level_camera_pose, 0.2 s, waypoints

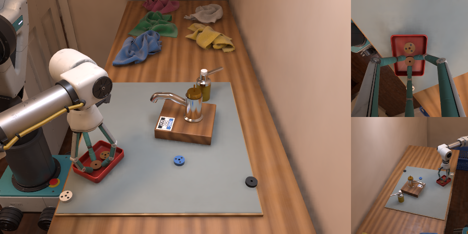R -220 626 568, 0 100 0, 50 0 -87, 28, tips 0 -19 199, 18 10 200, -19 11 200. Base. Camera 654, 0 63 77, 100 1 0
R445656392500600500550500413028t500500500i500500500m500500500 B500500500

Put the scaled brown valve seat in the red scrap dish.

R445652392499600500550500413031t500499500i502501500m498501500
